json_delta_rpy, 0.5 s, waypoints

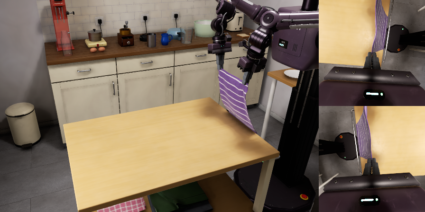R 469 -90 1113, 0 24 -97, 100 0 0, 2. L 470 114 1114, 0 -23 -97, -100 0 0, 2. Base. Camera 1259 1029 1597, -33 -82 -47, -93 38 0

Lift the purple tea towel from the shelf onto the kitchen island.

{"right": {"position": {"x": 97.1, "y": 0.0, "z": -90.2}, "rotation": {"roll": -1.8, "pitch": -1.6, "yaw": -0.2}, "grip": 0.05}, "left": {"position": {"x": 96.5, "y": -1.2, "z": -91.0}, "rotation": {"roll": 1.2, "pitch": -1.7, "yaw": -0.2}, "grip": 0.00}, "base": {"forward": -0.1, "left": 0.1, "turn_left": 0.0}}
